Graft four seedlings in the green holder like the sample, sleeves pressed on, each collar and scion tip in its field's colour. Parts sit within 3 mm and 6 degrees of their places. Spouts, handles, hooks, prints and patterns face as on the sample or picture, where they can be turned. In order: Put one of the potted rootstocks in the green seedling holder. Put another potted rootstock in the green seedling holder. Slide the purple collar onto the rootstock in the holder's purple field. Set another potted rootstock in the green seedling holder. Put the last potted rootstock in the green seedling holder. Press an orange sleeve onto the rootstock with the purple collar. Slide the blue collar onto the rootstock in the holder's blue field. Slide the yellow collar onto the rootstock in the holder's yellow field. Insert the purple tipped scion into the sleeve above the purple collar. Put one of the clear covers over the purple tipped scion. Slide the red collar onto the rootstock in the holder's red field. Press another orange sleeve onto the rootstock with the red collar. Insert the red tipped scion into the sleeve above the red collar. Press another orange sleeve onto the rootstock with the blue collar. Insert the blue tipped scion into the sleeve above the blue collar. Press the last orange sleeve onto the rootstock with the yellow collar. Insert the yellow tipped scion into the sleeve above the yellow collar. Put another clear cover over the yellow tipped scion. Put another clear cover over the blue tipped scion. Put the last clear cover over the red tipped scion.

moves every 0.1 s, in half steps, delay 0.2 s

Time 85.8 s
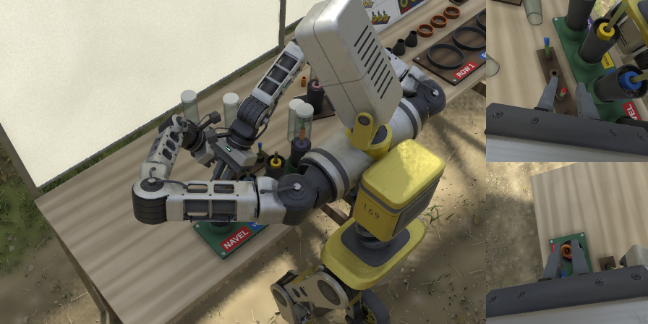C551 R477768446458583463434500575015e546703519 L486791487567573514520500402031e448730411

R498512500 L500526500
R498518500 L500530500
R498518500 L500528500
R500520500 L500522500
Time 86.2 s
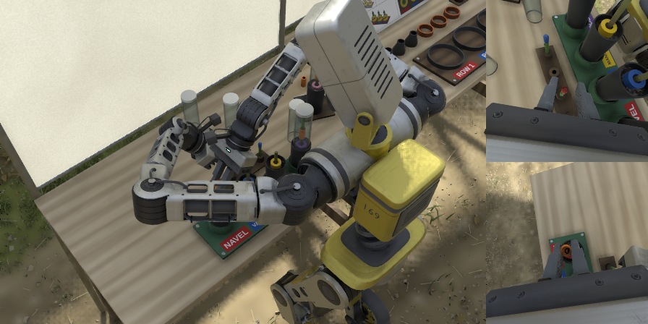C551 R477769446458583463434500575015e545704518 L486794487567573513520500402031e447732412

R500522502 L500512502500502500478
R500520500
R500514500
R500512500 L500500498
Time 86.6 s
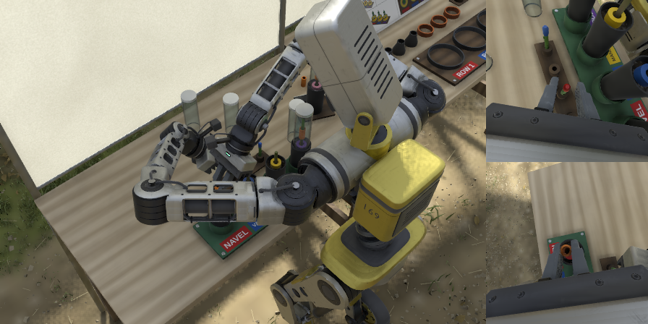C551 R477774446458583463434500575015e544705518 L486798488567573513519500402010e447734413

R500516500
R500520500
R500524500502500498500
hold
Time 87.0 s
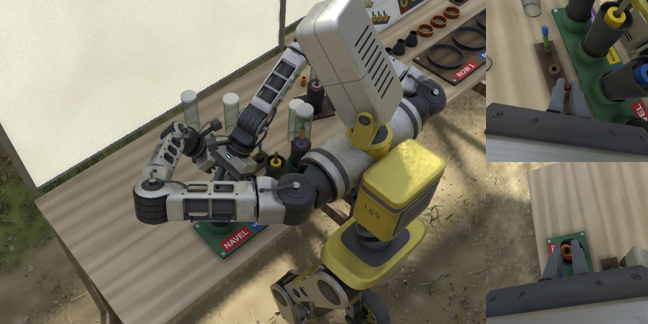C551 R477775446457582462434500575015e544705518 L486798487567573513519500402010e447734412

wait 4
L496502499
hold
hold
hold
R500512500
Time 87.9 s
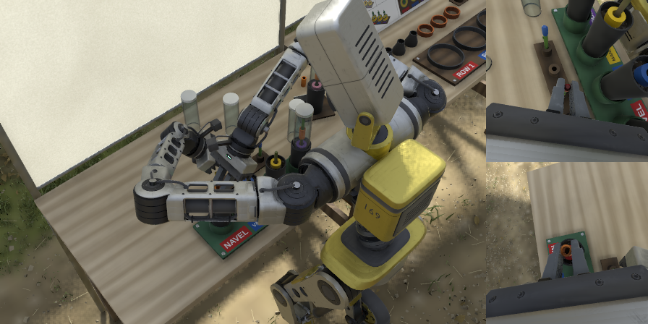C551 R477775446457582462434500575015e544705518 L486798487567573513519500402010e447734412

R500504500
R500502500
R500502500500500500517
hold
hold
